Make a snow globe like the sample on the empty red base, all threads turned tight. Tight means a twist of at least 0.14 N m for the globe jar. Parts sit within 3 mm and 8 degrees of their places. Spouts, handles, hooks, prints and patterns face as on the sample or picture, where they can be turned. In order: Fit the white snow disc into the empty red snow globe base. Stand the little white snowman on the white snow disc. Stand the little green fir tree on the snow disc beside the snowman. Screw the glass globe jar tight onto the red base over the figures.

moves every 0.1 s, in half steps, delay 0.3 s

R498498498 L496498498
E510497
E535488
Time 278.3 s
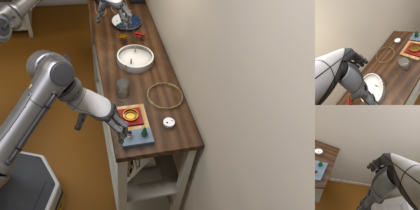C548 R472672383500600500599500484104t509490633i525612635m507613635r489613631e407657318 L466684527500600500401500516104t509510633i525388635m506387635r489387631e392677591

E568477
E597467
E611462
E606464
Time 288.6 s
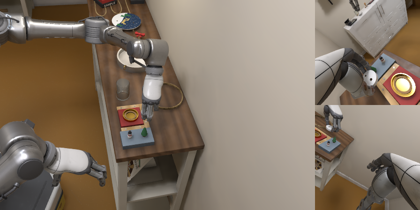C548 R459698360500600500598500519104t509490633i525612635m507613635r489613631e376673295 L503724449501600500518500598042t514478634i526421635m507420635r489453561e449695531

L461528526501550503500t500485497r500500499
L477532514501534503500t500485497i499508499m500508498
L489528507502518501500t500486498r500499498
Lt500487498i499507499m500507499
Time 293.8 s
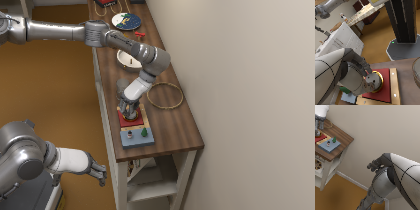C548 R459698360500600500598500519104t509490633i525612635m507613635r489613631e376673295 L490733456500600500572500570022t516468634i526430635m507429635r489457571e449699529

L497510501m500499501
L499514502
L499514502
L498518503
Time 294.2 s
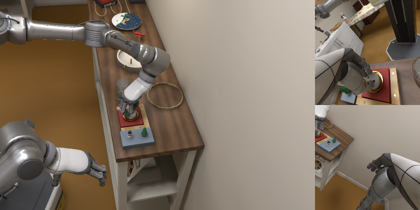C548 R459698360500600500598500519104t509490633i525612635m507613635r489613631e376673295 L490734456500600500572500570021t516467634i525430635m507430635r489456571e449699529

L498522503t500502500
L499520502i500500501
hold
Li500498501
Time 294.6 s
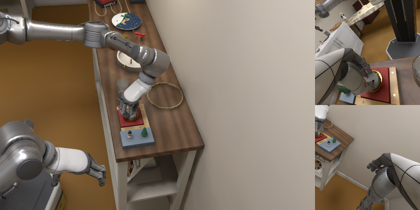C548 R458698360500600500598500519104t509490633i525612635m507613635r489613631e377673295 L490735456500600500572500570022t516468634i525430635m507431635r489456571e448700529

Lt500495499i500500499m500502499r500500499
L501514503t500493499i500501500m500503499r500500498
L501494503500498500500t500495499i500501500m500502499
L497472501500494500500t500499501i500500501m500498501r500500501
L498458496498480499500t499505501i500498500m500496501
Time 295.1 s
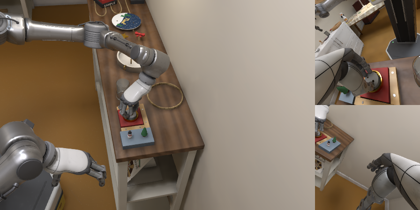C548 R458698360500600500598500519104t509490633i525612635m507613635r489613631e377674295 L490735456500600500572500570020t516468633i525430635m507432634r489456570e448700529

L495458488498462499500
L496468479500444500500i500499500
L498476468500432500500e489498531
L498484464498424499500e487500534
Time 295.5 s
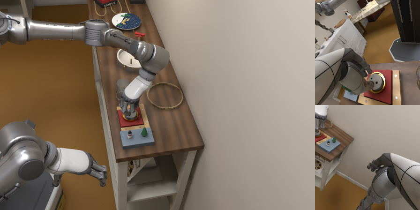C548 R459698360500600500598500519104t509490633i525612635m507613635r489613631e376673295 L490729455500600500560500580022t515468634i525430635m507430635r489456571e448698532

L497490461498418499500
L498492460498416499500
L498496460498418499500
L497500459498418499500
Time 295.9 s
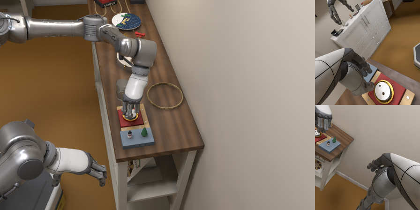C548 R459698360500600500598500519104t509490633i525612635m507613635r489613631e376674295 L490725447500600501508499600024t515469634i525429635m507429635r489456571e445698539

L498500457499420497500
L498498457499426497500e513524454
L498500460499436497500
L497506466499454497500
